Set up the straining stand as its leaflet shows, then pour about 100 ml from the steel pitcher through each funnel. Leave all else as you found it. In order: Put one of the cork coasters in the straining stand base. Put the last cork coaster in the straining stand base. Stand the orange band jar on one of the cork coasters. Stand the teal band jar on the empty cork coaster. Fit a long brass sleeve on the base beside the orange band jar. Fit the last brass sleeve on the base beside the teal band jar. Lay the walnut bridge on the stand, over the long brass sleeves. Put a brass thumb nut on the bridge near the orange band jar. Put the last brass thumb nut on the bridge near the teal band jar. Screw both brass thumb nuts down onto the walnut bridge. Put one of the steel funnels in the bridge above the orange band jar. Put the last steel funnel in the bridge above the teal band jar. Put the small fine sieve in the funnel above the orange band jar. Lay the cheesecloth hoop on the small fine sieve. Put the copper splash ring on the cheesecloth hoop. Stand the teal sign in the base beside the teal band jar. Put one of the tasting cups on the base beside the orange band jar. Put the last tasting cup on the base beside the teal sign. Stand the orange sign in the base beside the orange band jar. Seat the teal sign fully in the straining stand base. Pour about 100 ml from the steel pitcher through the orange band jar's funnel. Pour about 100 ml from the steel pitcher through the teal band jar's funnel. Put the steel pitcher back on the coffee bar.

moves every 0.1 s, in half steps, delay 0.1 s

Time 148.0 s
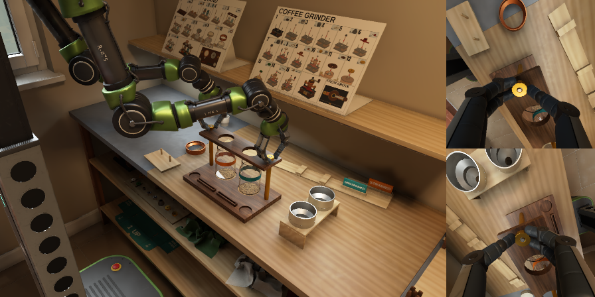C531 R535647484500600501408500461016t500484644i512515646m488519646e434598458 L485647537500600501598500520017t500517645i512484646m488484646e381590533

hold
hold
R497498502500496500500t500506498i500495498m500494498 L496496500499496498500t500493498i500506498m500506498
R497498502500486500500t500501500i500499500m500499500 L496496500499486498500t500499500i500501500m500501500
R497498502500456500500t500499500i500501500m500501500 L496498500498450501500t500501500i500499500m500499500
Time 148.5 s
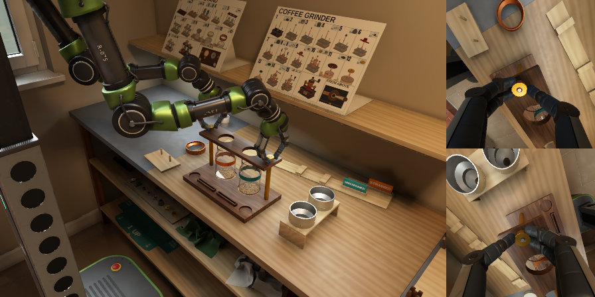C531 R535647484500600501408500460017t500484644i512516646m488520646e434598458 L485647537500600501598499522018t500518645i512484647m488483646e380590533

R497498502500424500500t500498500i500502500m500502500 L496498500498410501500t500502500i500497500m500498500
R497498502500400500500 L496498500500380500500m500498500
R497498502500390500500 L497498502503368501500
R497498502502388499500m500499500 L497498502503364501500t500500499
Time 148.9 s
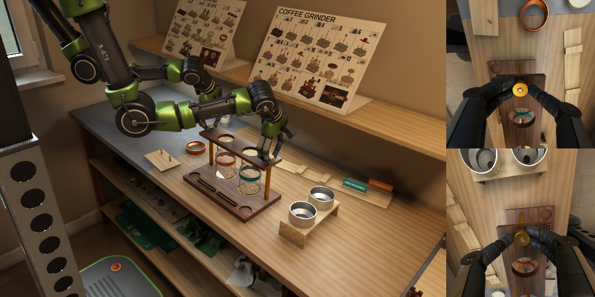C531 R535647485499600500440499420022t500481644i512518646m488521646e439597457 L484647537499600500567501574023t500521645i512481647m488481647e386587530

R497496502502386499500 L498498501502362499500
R497496502502386499500 L497498499502362499500
R495496503500386500500t500501499 L496496500502364499500
R495496503500386500500 L496496500501364502500i500498500m500499500
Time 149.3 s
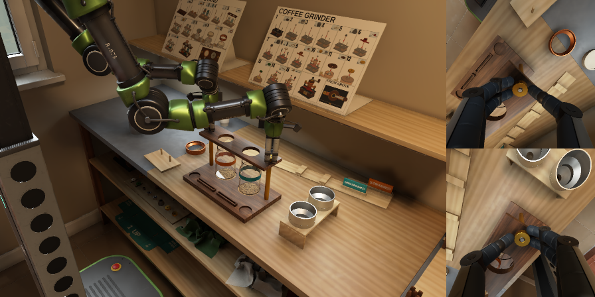C531 R535647485500600500496500400021t500481644i512518646m488520646e446595457 L484647537500600500501500600023t500521644i512481647m488481647e396580528

R495496503500392500500 L494496502501368502500
R496496500501422502500 L494494502501404502500i500499500
R496498500501458502500 L492494503501448502500
hold
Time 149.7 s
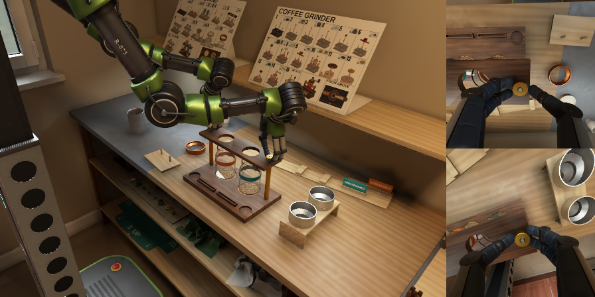C531 R534647485500600500551500414021t500482643i512518646m488521646e456590459 L484647537499600500437500578024t500521644i512479647m488480647e412565529

hold
R496496500 Lt500500501
Rt500500501 L496498500t500501501m500499500
hold
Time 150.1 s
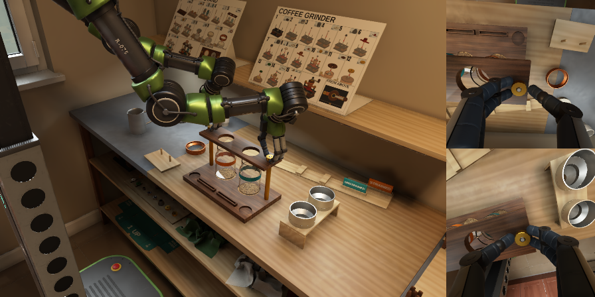C531 R534647485500600500554500416021t500482644i512518646m488521647e458590459 L484646537499600500434499575025t500521645i512479647m488480647e414563529

Rm500498499
hold
hold
Rt500501501i500498500m500501500 Lt500497500i500504500m500504500
Rt500503501i500496500 Lt500496500i500505500m500505500
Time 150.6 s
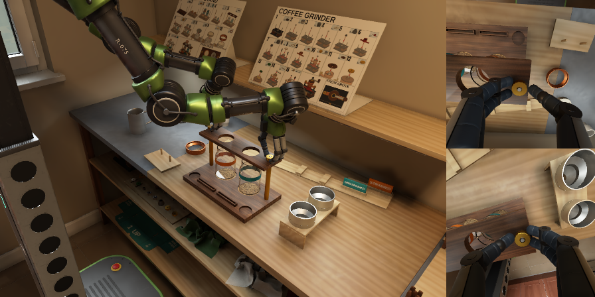C531 R534647485499600500554500416021t500481645i512518646m488521646e458590459 L484647537499600500434499575025t500522645i512479647m488479647e414563529

Rt500499500i500500501m500499500 Lt500496500i500505500m500505500
Rt500504498i500497499m500495499 Lt500499499i500502499m500501499
Rt500508496i500493497m500492498 L496498500t500494498i500506498m500505498
Ri500494497 Lt500489495i500509496m500508496
R498496501500504500500m500493498 L496498500499506498500t500487495i500511496m500510497
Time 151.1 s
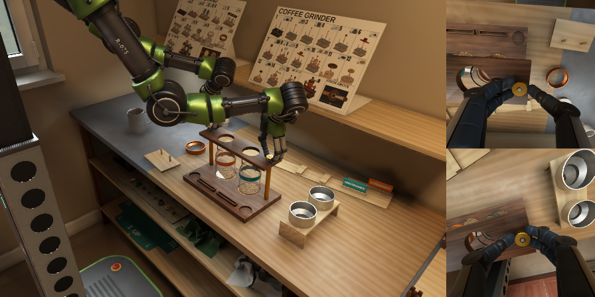C531 R534647485500600500554500416017t500483644i512516646m488520646e458590459 L484647537499600500434499575018t500518645i512482647m488483646e414563529

R497496499500534500500t500507498i500495499 L497496499499542498500
R499496498499572498500m500492498 L497496499499586498500
R499496498499602498500i500496499 L497496499502622499500
R497496499502612499500 L497496499502636499500
